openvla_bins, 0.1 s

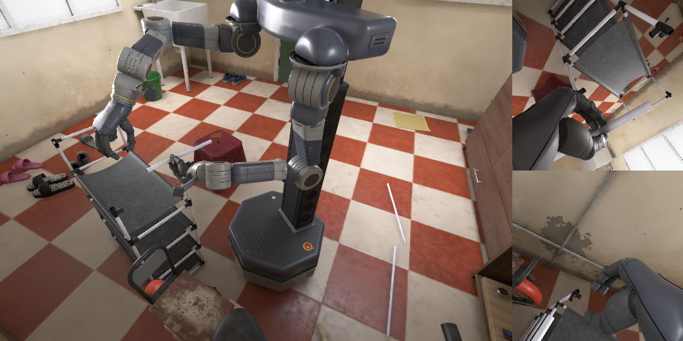R -380 -57 719, -3 73 68, -65 50 -58, 32, tips 15 23 125, 23 70 125, 6 70 125, -10 40 66, -22 39 59. L -270 -32 828, -70 -60 39, 14 -64 -75, 7, tips 15 -34 124, 24 -55 125, 6 -57 125, -10 -43 56, -22 -42 51. Base. Camera 1392, 1 -74 -67

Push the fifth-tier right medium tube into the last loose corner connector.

123 137 132 128 128 128 90 128 126 128 128 130 128 128 130 129 128 128 128 128 128 128 122 135 131 130 130 129 0 128 128 128 129 127 128 128 128 128 128 128 128 128 128 128 128 128 128
